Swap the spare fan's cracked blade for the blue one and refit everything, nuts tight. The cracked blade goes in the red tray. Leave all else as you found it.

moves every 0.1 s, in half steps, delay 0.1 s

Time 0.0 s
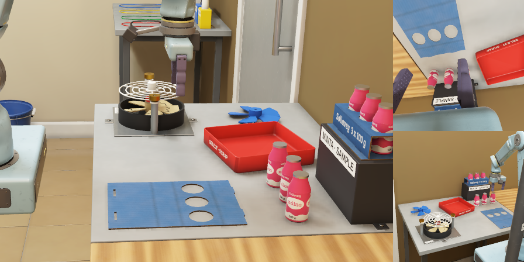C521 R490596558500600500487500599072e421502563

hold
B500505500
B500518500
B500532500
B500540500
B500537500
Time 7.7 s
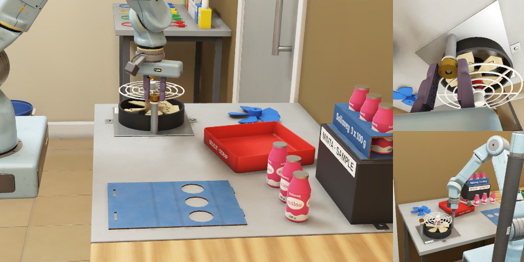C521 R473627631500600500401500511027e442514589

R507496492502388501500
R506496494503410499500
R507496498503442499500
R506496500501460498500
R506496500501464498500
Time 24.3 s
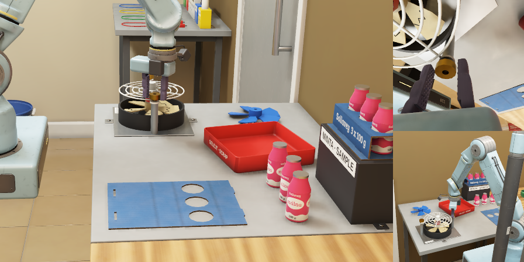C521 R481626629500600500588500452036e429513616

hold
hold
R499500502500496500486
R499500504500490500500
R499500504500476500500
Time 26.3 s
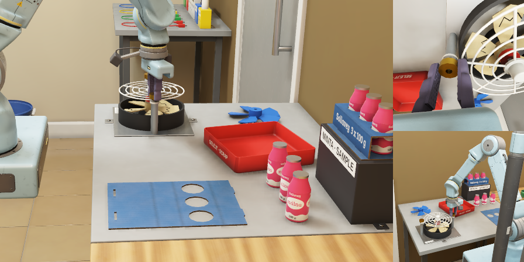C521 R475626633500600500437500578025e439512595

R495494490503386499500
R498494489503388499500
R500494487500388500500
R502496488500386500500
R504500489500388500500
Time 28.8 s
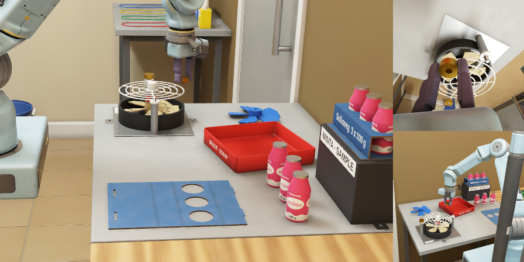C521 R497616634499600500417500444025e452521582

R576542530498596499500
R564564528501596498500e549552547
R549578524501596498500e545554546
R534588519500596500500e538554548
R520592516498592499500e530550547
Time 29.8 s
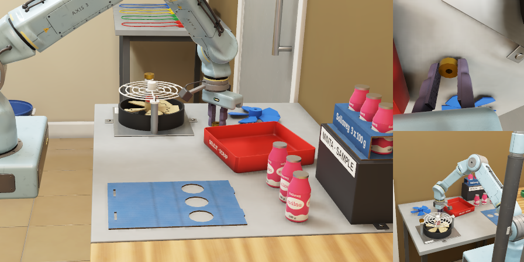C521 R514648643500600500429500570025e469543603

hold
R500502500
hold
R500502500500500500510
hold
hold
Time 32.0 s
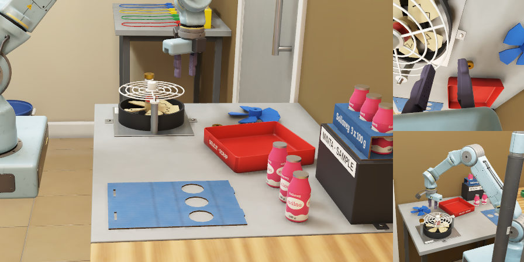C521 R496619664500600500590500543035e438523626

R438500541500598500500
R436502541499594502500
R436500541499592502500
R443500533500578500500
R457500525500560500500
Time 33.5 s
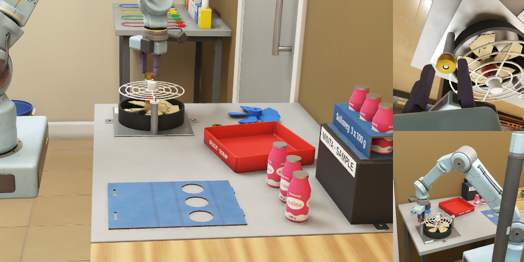C521 R475625678500600500579500439035e422524641

R495506502
R497502501
hold
hold
R500500500500500500478
hold
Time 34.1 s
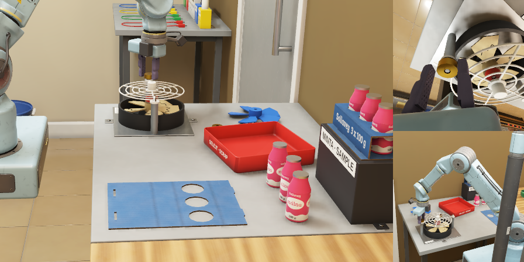C521 R474626678500600500579500439035e422524642

hold
hold
hold
hold
R504500501500474500500
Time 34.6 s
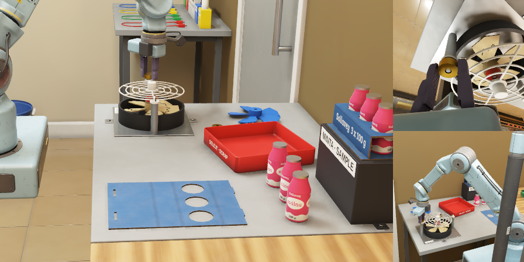C521 R474626679500600500579500439027e422524642

R505500508500428500500
R504500512500396500500e534500476
R504500512500386500500
R500500513500382500500
R498500512500384500500
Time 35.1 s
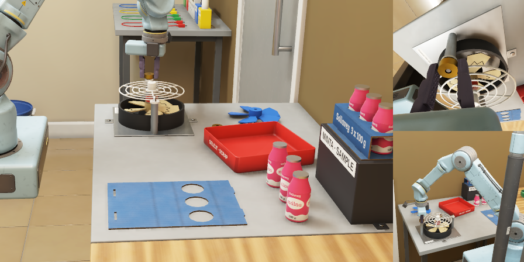C521 R474627681500600500599500514027e430524636

R494500511502386501500
R493500508502384501500
R491500507502384501500
R490500505500384500500
R489498500500384500500
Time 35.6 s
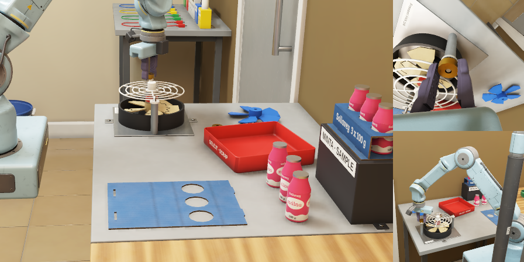C521 R472627684500600500544500590027e435525632

R490498498502386501500e530502470
R491498495502384501500
R492498493502384501500
R493498491502388501500
R495498490502386501500
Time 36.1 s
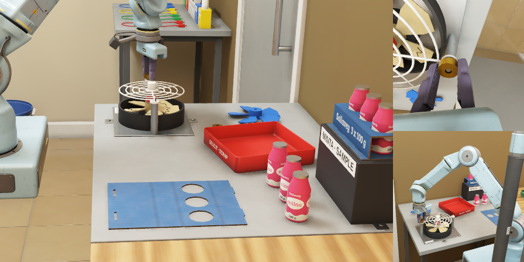C521 R469627683500600499432500573027e443526624

R498498489502386501500
R500498487502386501500
R505498487502390501500
R507498488502390501500
R509498488502394501500e531514467
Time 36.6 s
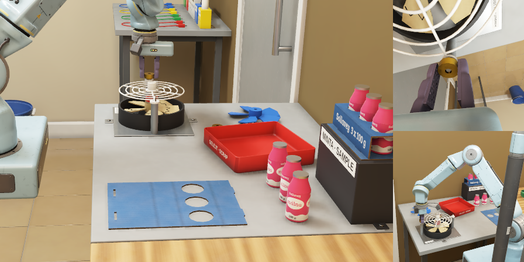C521 R468627680500600499403500475027e450527617

R510498491502396501500e532516469
R512498491502396501500e532518471
R513498494500398500500e534522472
R515498495500402500500
R511498498502434501500
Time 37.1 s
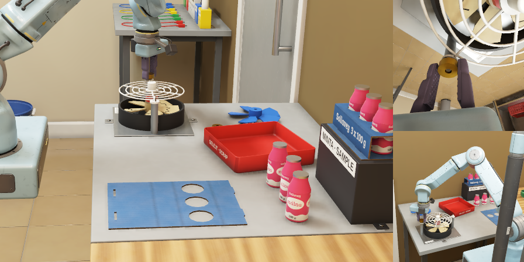C521 R470627677500600499467499406027e458533610

hold
hold
hold
R501498496501508498510
R500498494500520500509
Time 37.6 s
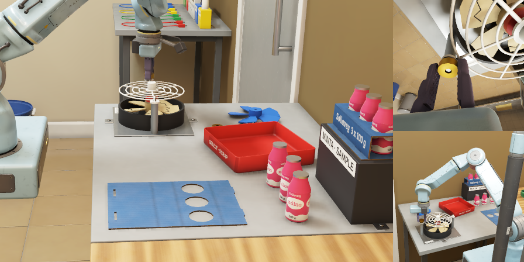C521 R470627677500600500487500401027e459533609

R493498495500552500500e472476513
R487500502500586500500e461470526
R484500509500602500500
R488502509500604500500
R491500514500604500500
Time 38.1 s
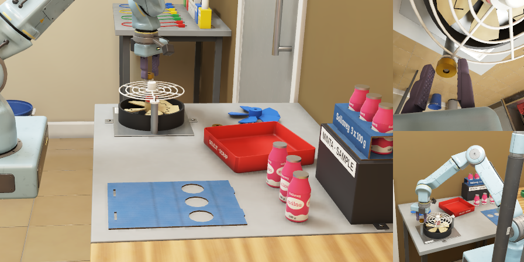C521 R468626677500600500428500431036e451527614

R492498516500606500500
R496500516498608499500
R498500516498614499500
R502500518500614500500
R507500515500614500500
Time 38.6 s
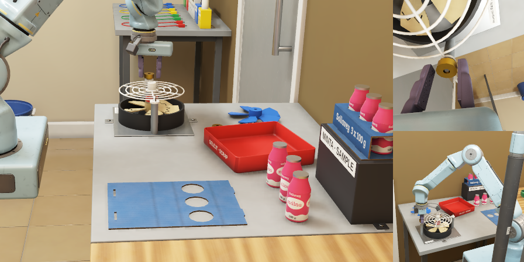C521 R467626682500600500403500526036e443525623

R510500512500614500500
R512500513500612500500e483502524
R514502509498612499500
R516502504498612499500
R516500502500614500500
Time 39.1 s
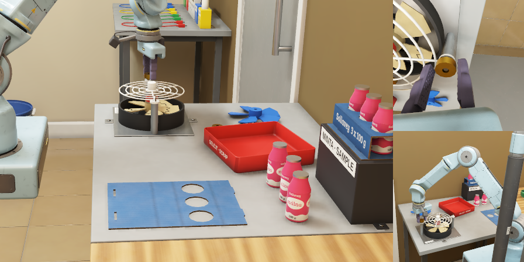C521 R470626685500600500478500597036e437525630

R518500498500614500500
R515500495500612500500
R513500492500612500500
R513500488500612500500
R510502484500614500500
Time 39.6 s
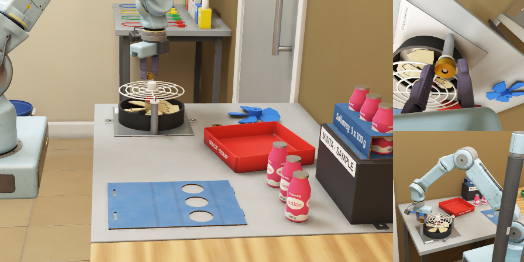C521 R475626683500600500576500565036e431525636

R504500484500612500500
R502500484500614500500e477498515
R499500485500614500500
R493500485500614500500
R491500490500588500500
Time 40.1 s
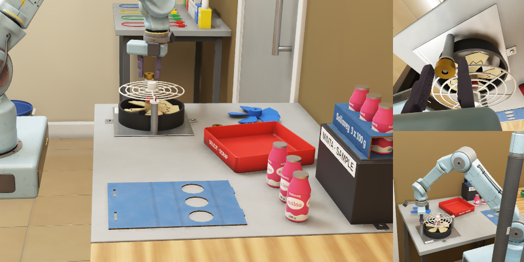C521 R475626679500600500593500464036e423525641

R495500496500542500500
hold
hold
hold
R499500502500490500486
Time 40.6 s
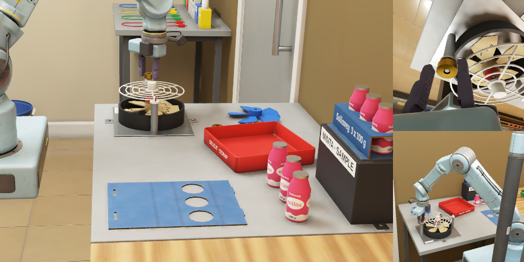C521 R474626678500600500579500439036e421525642

R499500504500474500500
R502500507500438500500
R505500510500404500500
R504500512500388500500
R502500511500388500500
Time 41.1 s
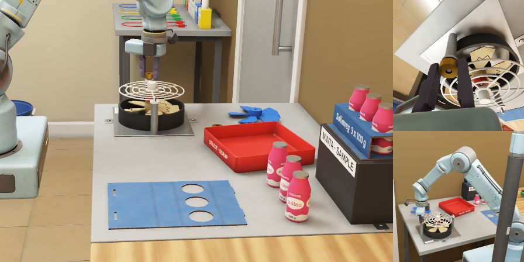C521 R474626680500600500599500489026e426524639

R498500510500388500495
R497500509500386500500
R495500509500384500500
R494498506500386500500
R492498505502386501500e531502473
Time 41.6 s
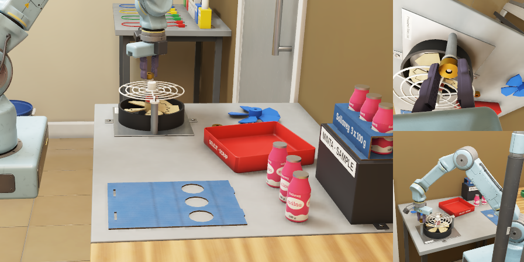C521 R473626683500600500566500575025e432524635

R490498503502386501500e532502471
R492498499500386500500e529502474
R491498497500386500500
R493498495500388500500
R494498494500386500500
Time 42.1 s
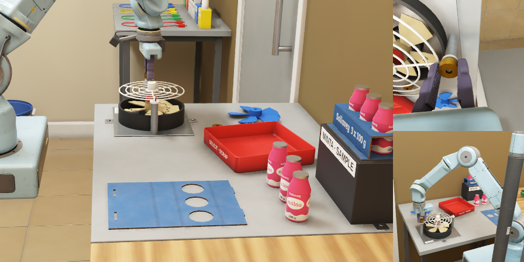C521 R469626683500600499456500590025e440525627

R495498492502388501500
R498498489502384501500
R500498487502384501500
R502498488502386501500
R504498489502388501500
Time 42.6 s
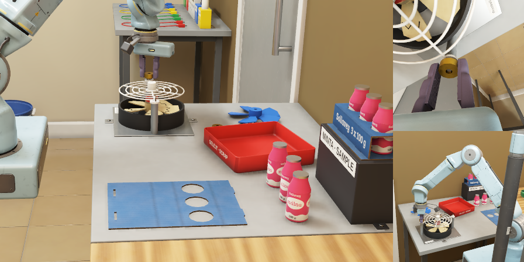C521 R468626681500600499400500503025e447526619

R506498489502392501500
R508496490502394501500
R510496491502396501500
R512496491502396501500e532518471
R513496494502396501500e536522471
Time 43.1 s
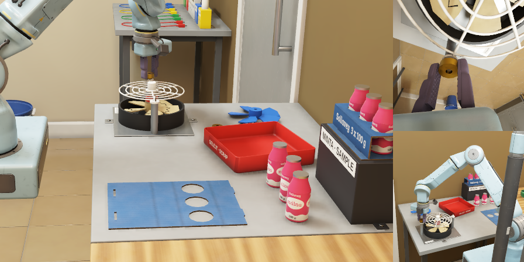C521 R469626678500600499444499417025e454530612

R512496496502420501500e530520477
R507496498500464500500e516510486
R503496499501492498500
R503496499
hold
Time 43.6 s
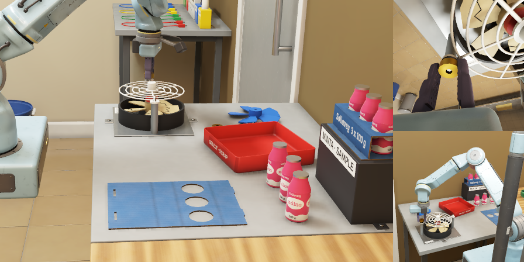C521 R471626677500600500487500401025e458533610

R501496496500504500510
R499496491500510500500
R494498494500534500500e478480509
R489502500500572500500e464474523
R485500507500596500500
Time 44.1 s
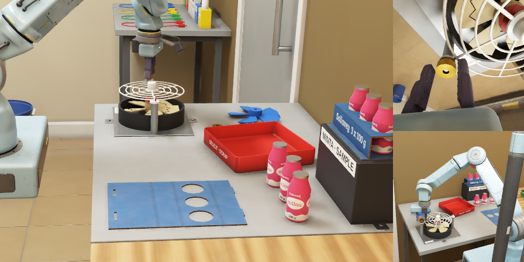C521 R470626676500600500469500405035e454529611

R487500508500602500500
R490500511498602499500
R493500514498606499500
R494500517500608500500
R496500516500610500500
